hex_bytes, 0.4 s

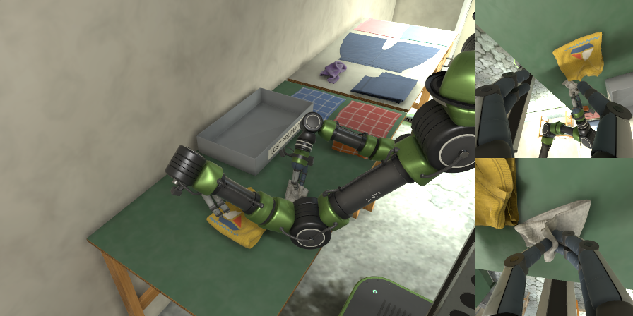R 183 938 1006, -6 99 -11, 48 13 87, 0, tips 0 -9 146, 12 5 148, -12 5 148. L -88 739 740, 34 93 13, -33 -1 94, 75, tips 0 46 145, 12 -46 147, -12 -45 146. Base. Camera 1004, -3 62 78, 100 4 0

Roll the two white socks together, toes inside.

7FE7EA86A50E7FC7D7FFA800800800800800800800800800800800800800800800679800800800800800800800800800800800800
